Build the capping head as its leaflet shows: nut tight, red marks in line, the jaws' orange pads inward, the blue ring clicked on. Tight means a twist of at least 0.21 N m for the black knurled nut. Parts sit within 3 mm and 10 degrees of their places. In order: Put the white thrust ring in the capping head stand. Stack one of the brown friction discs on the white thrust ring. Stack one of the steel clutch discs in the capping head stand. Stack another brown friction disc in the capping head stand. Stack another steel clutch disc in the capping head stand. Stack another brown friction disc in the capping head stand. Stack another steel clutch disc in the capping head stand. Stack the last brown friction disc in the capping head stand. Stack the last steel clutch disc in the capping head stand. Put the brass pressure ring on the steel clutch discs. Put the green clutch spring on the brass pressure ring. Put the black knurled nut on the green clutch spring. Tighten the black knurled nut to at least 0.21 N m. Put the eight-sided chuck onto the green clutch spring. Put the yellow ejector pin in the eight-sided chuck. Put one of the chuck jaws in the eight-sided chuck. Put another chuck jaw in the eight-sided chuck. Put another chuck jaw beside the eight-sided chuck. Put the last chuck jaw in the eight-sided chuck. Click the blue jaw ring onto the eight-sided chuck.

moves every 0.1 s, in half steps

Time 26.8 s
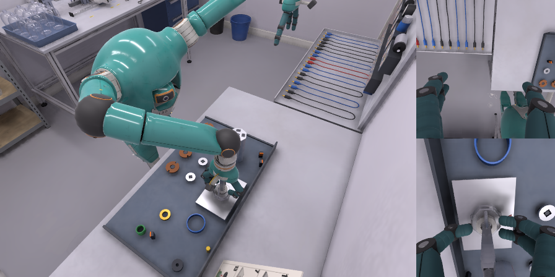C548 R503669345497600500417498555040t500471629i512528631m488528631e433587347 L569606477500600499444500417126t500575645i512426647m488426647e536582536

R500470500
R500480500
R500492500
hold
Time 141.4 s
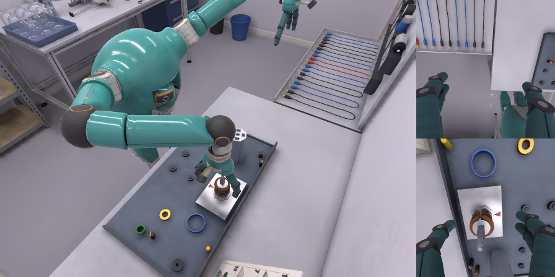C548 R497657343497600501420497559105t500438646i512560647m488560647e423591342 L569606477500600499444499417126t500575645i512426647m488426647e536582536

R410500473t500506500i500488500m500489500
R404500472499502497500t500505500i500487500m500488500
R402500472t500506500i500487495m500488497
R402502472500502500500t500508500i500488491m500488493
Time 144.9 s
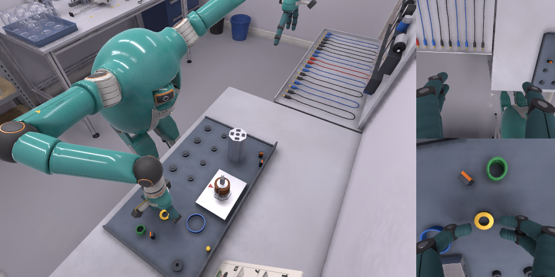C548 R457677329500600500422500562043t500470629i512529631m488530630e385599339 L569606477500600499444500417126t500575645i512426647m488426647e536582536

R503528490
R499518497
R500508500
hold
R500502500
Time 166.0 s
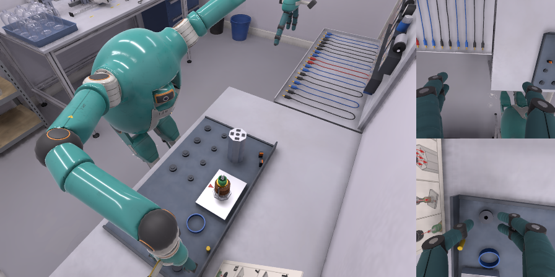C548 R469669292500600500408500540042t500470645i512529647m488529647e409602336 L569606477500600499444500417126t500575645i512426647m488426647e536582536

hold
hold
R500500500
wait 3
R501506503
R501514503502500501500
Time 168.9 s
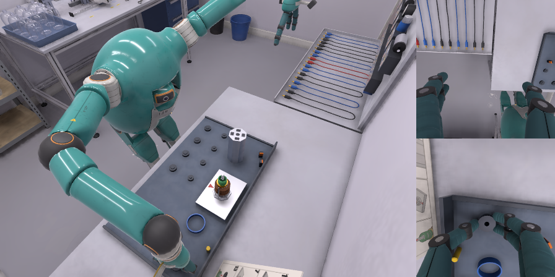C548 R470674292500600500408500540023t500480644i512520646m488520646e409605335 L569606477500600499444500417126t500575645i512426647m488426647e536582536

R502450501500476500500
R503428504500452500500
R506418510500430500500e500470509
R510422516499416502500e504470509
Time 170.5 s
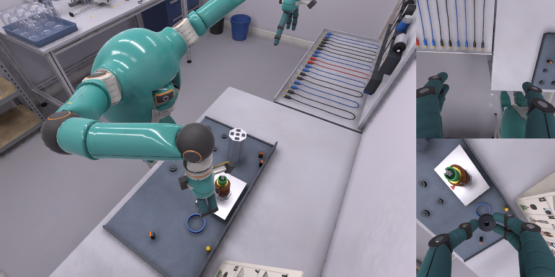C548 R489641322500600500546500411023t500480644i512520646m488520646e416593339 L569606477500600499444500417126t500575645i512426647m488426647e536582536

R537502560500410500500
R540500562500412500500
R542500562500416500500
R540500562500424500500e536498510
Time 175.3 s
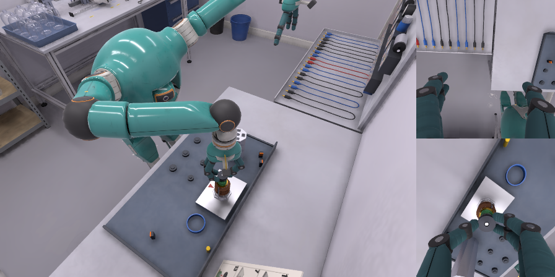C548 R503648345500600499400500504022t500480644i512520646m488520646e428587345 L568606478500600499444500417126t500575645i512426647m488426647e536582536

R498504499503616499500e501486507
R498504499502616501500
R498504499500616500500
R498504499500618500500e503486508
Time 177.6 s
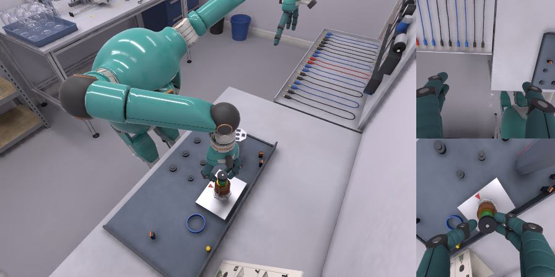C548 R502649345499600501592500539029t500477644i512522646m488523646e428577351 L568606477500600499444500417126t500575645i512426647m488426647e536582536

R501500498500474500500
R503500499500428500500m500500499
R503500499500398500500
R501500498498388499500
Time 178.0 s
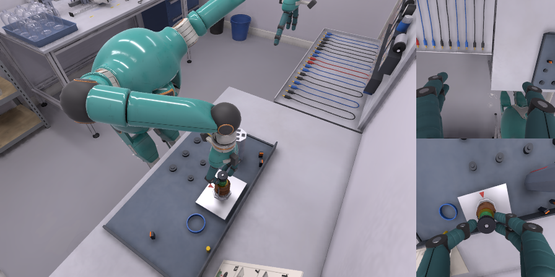C548 R502649345499600501565500576029t500476644i512523646m488523646e428580349 L569606477500600499444500417126t500575645i512426647m488426647e536582536

R501500498498386499500i500501500m500501501e499512493
R503500499498386499500t500498501i500502500
R504500502498386499500m500501501
R502502501499384502500
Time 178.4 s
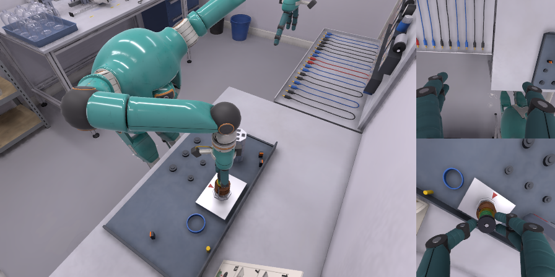C548 R502649345500600500485500599032t500475645i512524646m488524647e428583347 L569606478500600499444500417126t500575645i512426647m488426647e536582536

R502502501499384502500e501512494
R502500501500386500500t500499500m500501500
R502498501498386499500
R499500502498384499500
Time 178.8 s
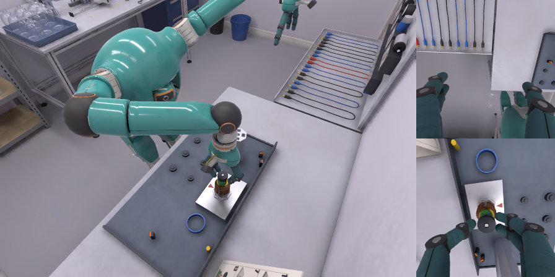C548 R503649345500600499415500553033t500474645i512524646m488525647e428586345 L569606477500600499444500417126t500575645i512426647m488426647e536582536

R499500502500384500500e498510495
R501502503500386500500
R501500503500386500500
R499500502497384501500
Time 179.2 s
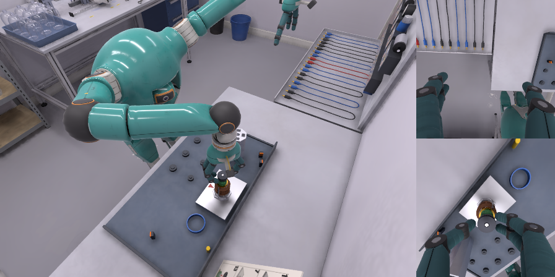C548 R503649345500600500405500470034t500474645i512524646m488525647e428589344 L569606477500600499444500417126t500575645i512426647m488426647e536582536

R497500501497386501500e497508496
R499500502500386500500
R497500501500386500500
R498500499500386500500e497506496
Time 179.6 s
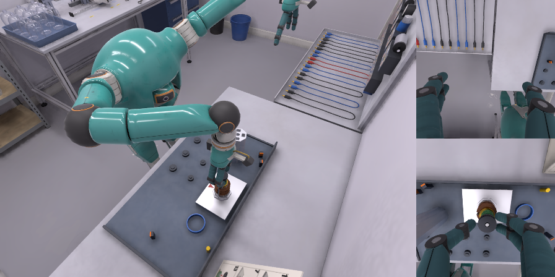C548 R502649346500600500461500408034t500474645i512524646m488525647e427592343 L569606478500600499444500417126t500575645i512426647m488426647e536582536

R498500499499384502500
R499500502497384501500
R497502501498384499500
R496500498500386500500
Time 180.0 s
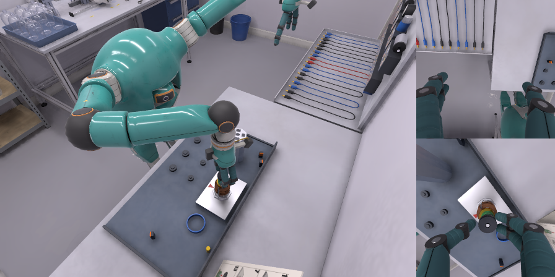C548 R502649346500600500545500411034t500474645i512524646m488525647e427594342 L569606477500600499444500417126t500575645i512426647m488426647e536582536

R499500497499386502500e501506498
R501500498497386501500
R500500500498412499500
R498502499500456500500
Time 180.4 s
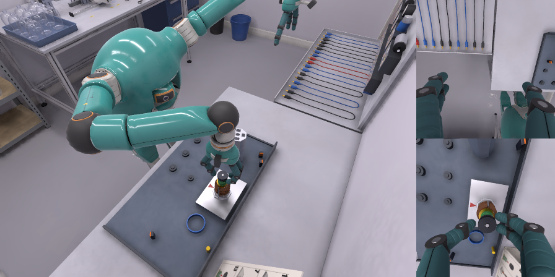C548 R502649345500600500595500469034t500474645i512525646m488525647e427596341 L569606478500600499444500417126t500575645i512426647m488426647e536582536

hold
hold
hold
Rt500505500i500496500m500495500
hold
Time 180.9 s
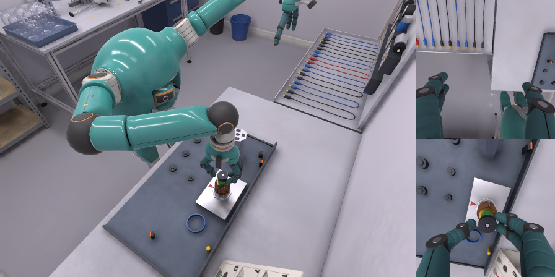C548 R502649345500600500596500473030t500476645i512523646m488523647e427596341 L569606477500600499444500417126t500575645i512426647m488426647e536582536

Ri500496500m500495500
Rt500505500i500501500m500500499
R500500500t500504499i500497499m500496499
Rt500509497i500492498m500491498
Rt500514494i500487496m500486496
Rt500514494
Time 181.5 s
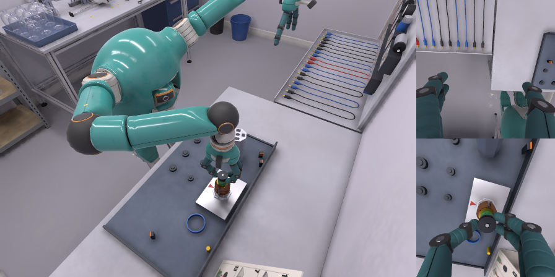C548 R502649345500600500596500473023t500480645i512521646m488521647e427596341 L569606477500600499444500417126t500575645i512426647m488426647e536582536

Rt500515494i500487496m500486496
R500500500
R500500500500526500500m500487496
R500500500502572501500
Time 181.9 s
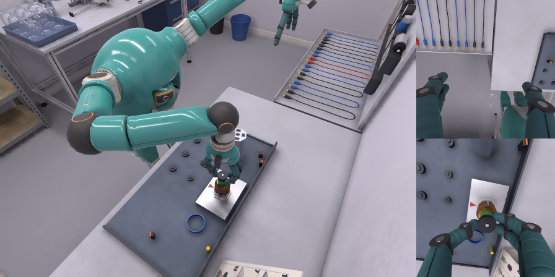C548 R502649345500600500591500459023t500480645i512521646m488520647e427596341 L569606477500600499444500417126t500575645i512426647m488426647e536582536

R502500501502604501500e502488505
R502500501500614500500
R502500501500614500500
R502500501501614498500e500488504
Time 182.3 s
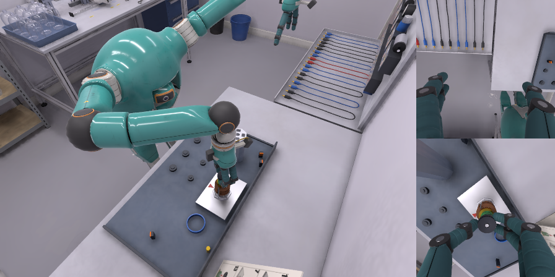C548 R502649346500600500530500405023t500480645i512520646m488520646e427594342 L569606478500600499444500417126t500575645i512426647m488426647e536582536

R503500499501614498500
R503500499503616499500
R503500499502614501500e499486506
R501500498500614500500
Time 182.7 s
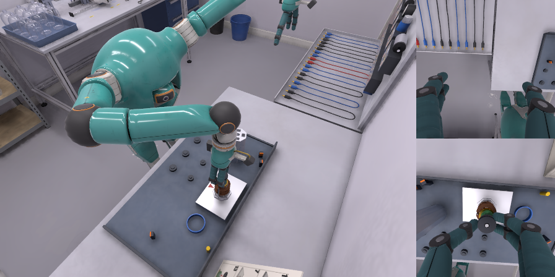C548 R503649346500600500447500415023t500480645i512520646m488520646e428591343 L568606477500600499444500417126t500575645i512426647m488426647e536582536

R501502498500614500500
R501502498503614499500
R501500498503616499500e499486506
R501500498500616500500
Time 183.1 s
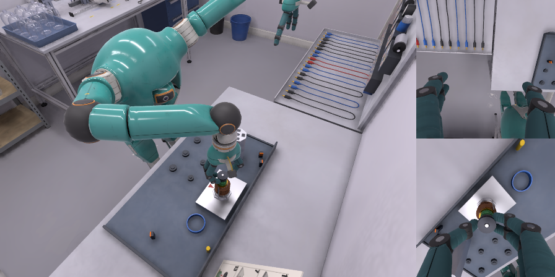C548 R503649345500600500401500485023t500480645i512520646m488520646e428589344 L569606477500600499444500417126t500575645i512426647m488426647e536582536

R501500498500614500500
R499500497501614498500
R499502497501614498500e496484507
R499502497502616501500
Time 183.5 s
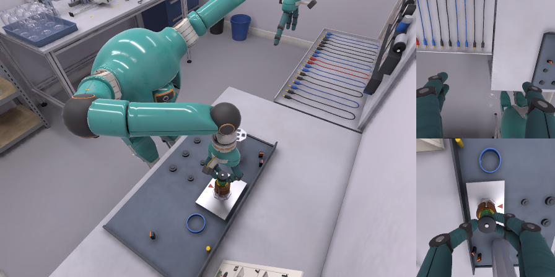C548 R503649345500600500424500565023t500480645i512520646m488520646e428586345 L568606477500600499444500417126t500575645i512426647m488426647e536582536

R498500499502614501500
R498500499500614500500
R498502499500616500500e497482510
R498502499501614498500
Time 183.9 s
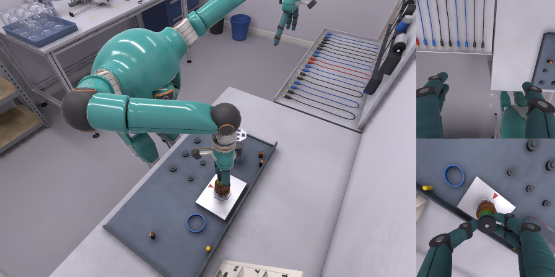C548 R502649344500600500500500600023t500480645i512520646m488520646e428583347 L568606477500600499444500417126t500575645i512426647m488426647e536582536

R498500499501614498500
R497500501502614501500
R497502501502614501500e504480513
R499502502500616500500
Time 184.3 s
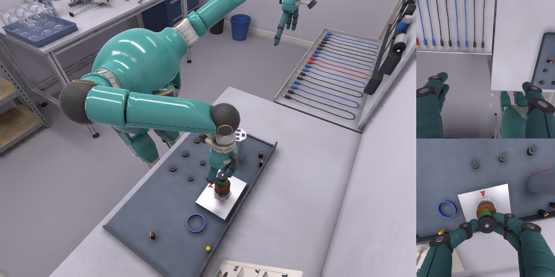C548 R502649345500600500576500565023t500480645i512520646m488520646e428579349 L569606477500600499444500417126t500575645i512426647m488426647e536582536

R499502502500590500500
R500500500500542500500
R500500500
hold
hold
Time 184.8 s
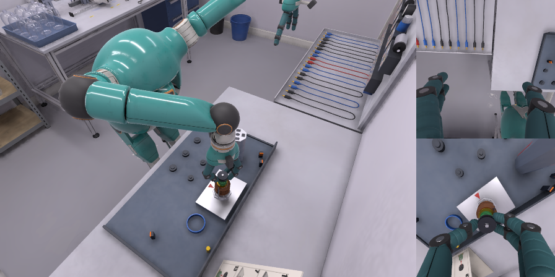C548 R502649345500600500592500540023t500480645i512520646m488520646e428578351 L569606477500600499444500417126t500575645i512426647m488426647e536582536

Rt500508497i500494498m500494498
Rt500500499i500499500m500499500
Rt500499500i500501500m500501500
Rt500498500i500503500m500503500
Rt500497500i500503500m500503500
Ri500503500m500503500
hold
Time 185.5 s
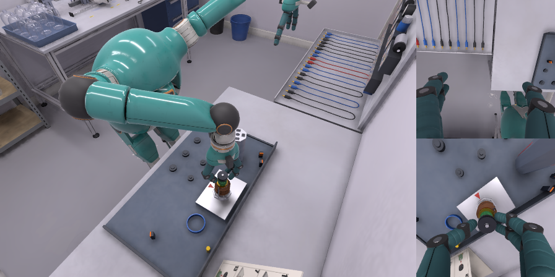C548 R502649345500600500592500540031t500476645i512524646m488524647e428578351 L569606477500600499444500417126t500575645i512426647m488426647e536582536

Rt500499500i500501500
Rt500499500
hold
R502500501500474500500
R502500501500428500500
R501500498500398500500
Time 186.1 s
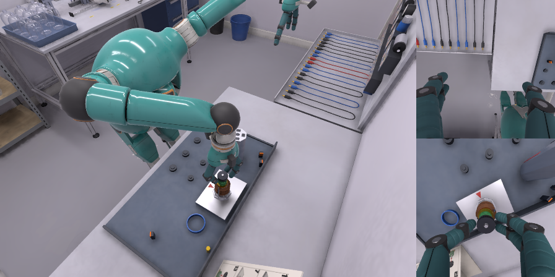C548 R502649345500600500579500562033t500475645i512525646m488525647e428579350 L569606478500600499444500417126t500575645i512426647m488426647e536582536

R499500497500388500500
R501500498498386499500e499510493
R503500499497386501500
R502500501497384501500
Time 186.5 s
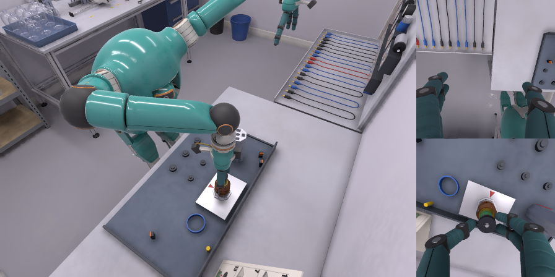C548 R502649344500600500506500600033t500475645i512525646m488525647e428582348 L568606477500600499444500417126t500575645i512426647m488426647e536582536

R502502501499384502500
R503500499500386500500
R502500501500386500500e500510496
R502500501498386499500
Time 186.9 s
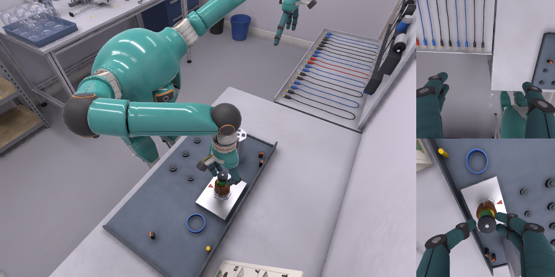C548 R503649345500600500428500569033t500475645i512525646m488525647e428586346 L569606477500600499444500417126t500575645i512426647m488426647e536582536

R503498504498384499500
R501500503499384502500
R499500502499386502500e500510496
R499500502500386500500
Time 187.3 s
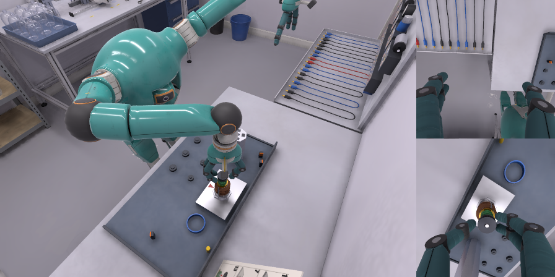C548 R503649345499600500401499490033t500475645i512525646m488525647e428588344 L569606477500600499444500417126t500575645i512426647m488426647e536582536

R499500502498386499500
R499502502498386499500e498510495
R499500502500386500500
R497500501500384500500
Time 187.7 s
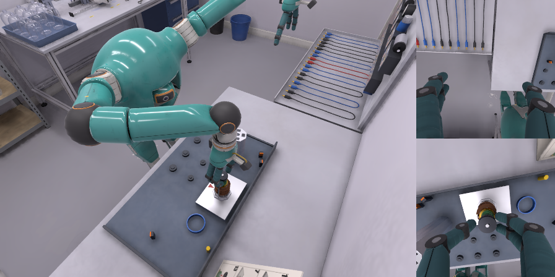C548 R503649346500600500443500418033t500475645i512525646m488525647e428591343 L569606477500600499444500417126t500575645i512426647m488426647e536582536

R498500499497384501500
R498500499497386501500e499506497
R497500501500386500500
R497500501500386500500
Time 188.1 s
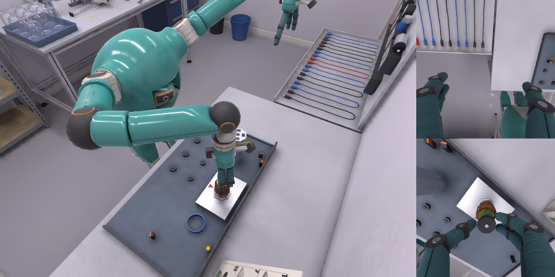C548 R502649346500600500525500403033t500475645i512525646m488525647e427593342 L569606477500600499444500417126t500575645i512426647m488426647e536582536

R498502499499384502500e499508497
R499500497498384499500
R499498497498386499500
R499500497499412502500
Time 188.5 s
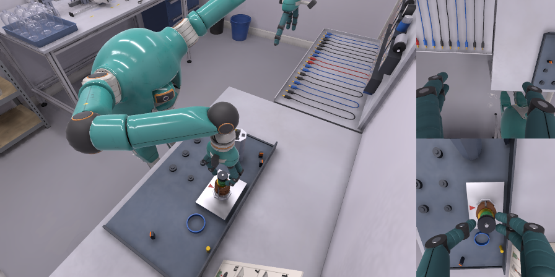C548 R502649345500600500590499457033t500475645i512525646m488525647e427595341 L569606477500600499444500417126t500575645i512426647m488426647e536582536

R500500500499456502500
hold
hold
Rt500503501i500497501m500495500
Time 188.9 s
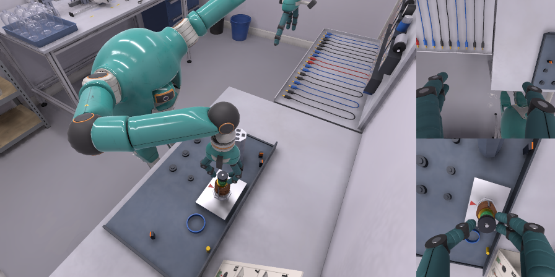C548 R502649345500600500597500475033t500475645i512525646m488525647e427596341 L569606477500600499444500417126t500575645i512426647m488426647e536582536

Rt500504501i500496501
Rt500504500i500495500m500495500
Rt500505500i500494500m500499500
Rt500504499i500497499m500497499
Rt500509497i500493498m500493498
R500502500t500511496i500492497m500491497
Rt500510496
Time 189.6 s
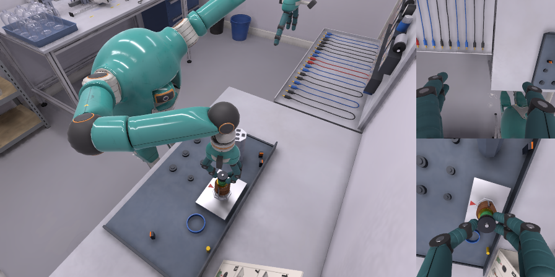C548 R502649345500600500597500474024t500479646i512521647m488520647e427596341 L569606477500600499444500417126t500575645i512426647m488426647e536582536

R500500500500508500500t500511496i500491497m500491497
R501500503503548499500e501492503
R501500503503590499500i500491497
R501500503500608500500t500511496m500491497
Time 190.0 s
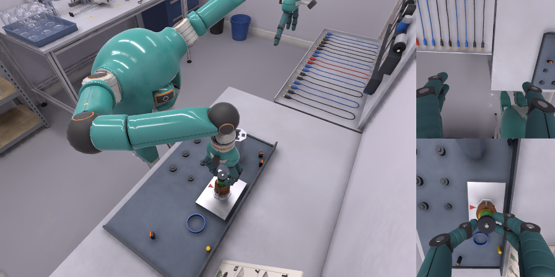C548 R502649345500600500582500443023t500480645i512520647m488520646e427595341 L569606477500600499444500417126t500575645i512426647m488426647e536582536

R501500503500614500500t500512496i500490497m500490497e500488504
R501500503502616501500t500514495i500489497m500489497
R502500501503614499500t500515494i500488496m500487496
R502500501501616498500t500516494i500487496e502486505
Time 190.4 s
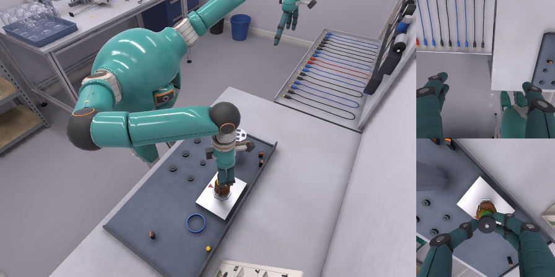C548 R502649346500600500510500401023t500480645i512520647m488520646e428593342 L569606477500600499444500417126t500575645i512426647m488426647e536582536

R502500501500614500500t500515494
R502500501502614501500
R502502501503616499500
R503500499501616498500e503486506
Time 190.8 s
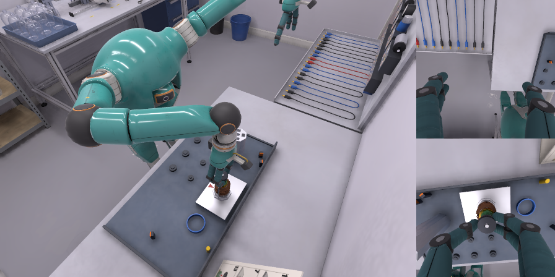C548 R503649345500600500431500428023t500480645i512520647m488520646e428591343 L569606477500600499444500417126t500575645i512426647m488426647e536582536

R503500499500614500500
R500500500500616500500
R500500500503614499500e499486506
R501502498503616499500
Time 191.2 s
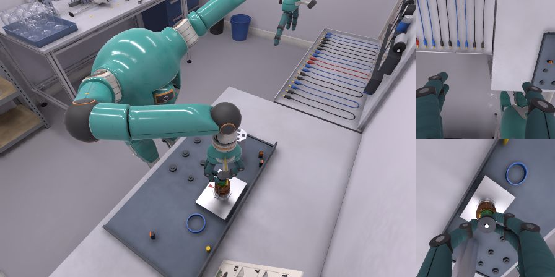C548 R503649345500600500400500505023t500480645i512520647m488520646e428588345 L569606477500600499444500417126t500575645i512426647m488426647e536582536

R500500500500616500500
R500500500500616500500t500513496i500489497m500489497
R500502500501614498500t500514494i500488496m500488496e501484507
R500502500501614498500
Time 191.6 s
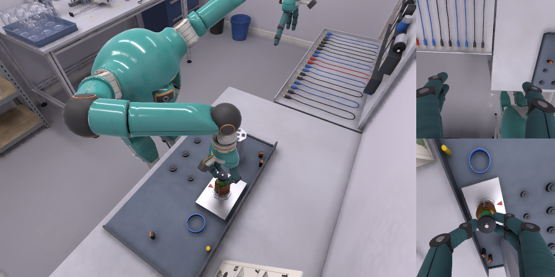C548 R503649345500600500439500579023t500480645i512520647m488519646e428585346 L568606477500600499444500417126t500575645i512426647m488426647e536582536

R498500499502616501500
R498502499502614501500t500515495
R500500500500614500500t500516494e500484509
R499500502501616498500i500488496
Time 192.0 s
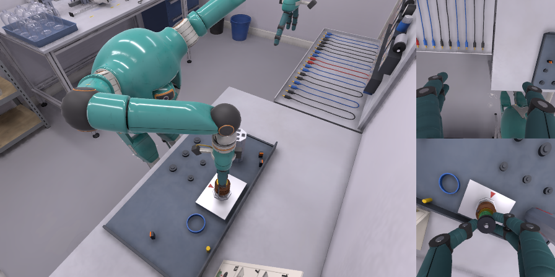C548 R502649345500600500521500598023t500480645i512519646m488519646e428582348 L569606477500600499444500417126t500575645i512426647m488426647e536582536

R499502502501616498500e501480512
R499502502502616501500
R499500502502608501500
R499500502500566500500
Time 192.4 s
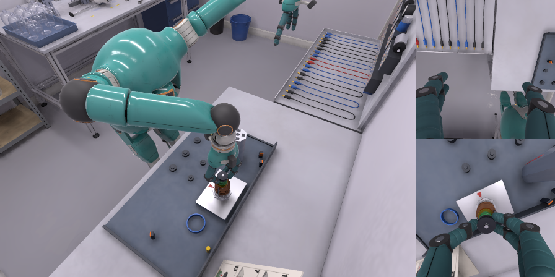C548 R502649345500600500587500549023t500480645i512519646m488519646e428579350 L569606477500600499444500417126t500575645i512426647m488426647e536582536

R499500502500524500500
Rt500515495i500490497m500489497
Rt500516494i500488496m500488496
Rt500513495i500491497m500491497
R500500500t500504499i500497499m500497499
Rt500499500i500501500m500501500
Rt500498500i500502500m500502500
Rt500497500i500503500m500503500
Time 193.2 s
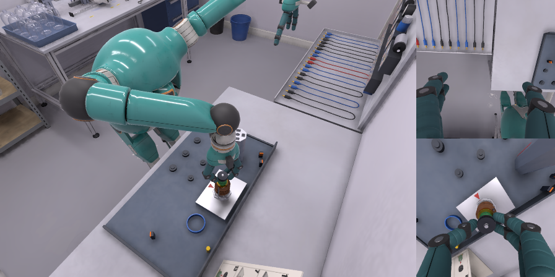C548 R502649345500600500592500540027t500477645i512521646m488521646e428578350 L569606477500600499444500417126t500575645i512426647m488426647e536582536

Rt500497500i500503500m500503500
hold
Ri500502500m500502500
Rt500499500
hold
R499498497500492500500
R499498497500452500500
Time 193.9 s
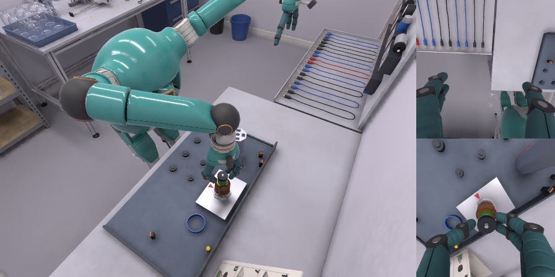C548 R502649345500600500591500542033t500474646i512524647m488524647e428578350 L569606477500600499444500417126t500575645i512426647m488426647e536582536

R501500498498410499500
R503500499498390499500e499512493
R503500499499386502500
R502500501499384502500
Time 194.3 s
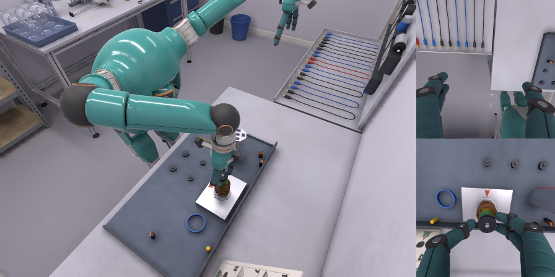C548 R502649345500600500537500593033t500474646i512524647m488525647e428581348 L568606477500600499444500417126t500575645i512426647m488426647e536582536

R503500499498386499500
R503500499498384499500
R500500500500384500500e501510494
R502500501500386500500
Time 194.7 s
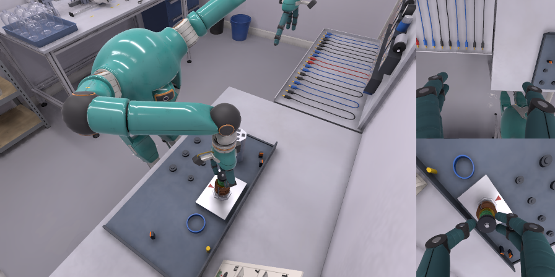C548 R503649344500600500453500588033t500474646i512524647m488525647e428585346 L568606477500600499444500417126t500575645i512426647m488426647e536582536

R502500501498386499500
R502500501497386501500
R501500503497386501500
R501500503500386500500e497508496
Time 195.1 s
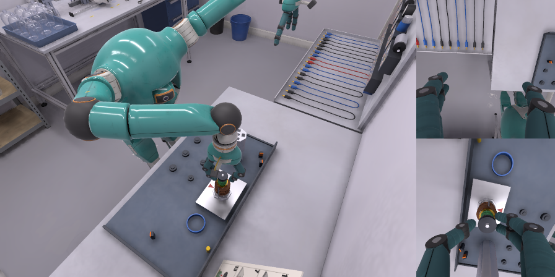C548 R503649345500600500402500522033t500474646i512524647m488525647e428588345 L569606477500600499444500417126t500575645i512426647m488426647e536582536

R499500502500384500500
R499500502498384499500
R499500502497386501500
R499500502499386502500e499508497
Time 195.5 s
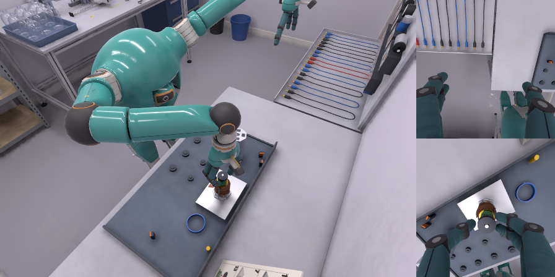C548 R503649345500600500420500440033t500474646i512524647m488525647e428591343 L568606477500600499444500417126t500575645i512426647m488426647e536582536

R499500502500384500500
R497500501500386500500
R497500501498386499500e498510495
R498500499498386499500
